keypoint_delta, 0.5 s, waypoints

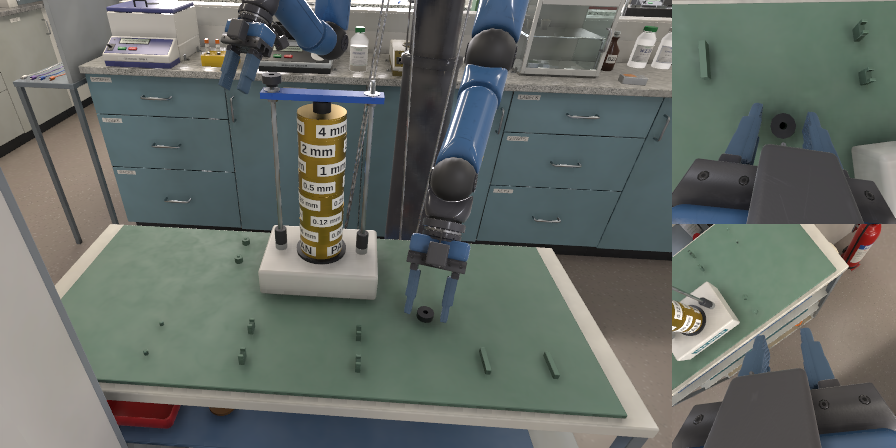R -201 254 887, -28 82 -50, -87 0 50, 38. L 164 516 518, -18 82 -54, -95 0 32, 48. Base. Camera 547, 1 56 83, 100 -2 0

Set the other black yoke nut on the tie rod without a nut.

R500500500 L500502501538500488462500513 B500500500
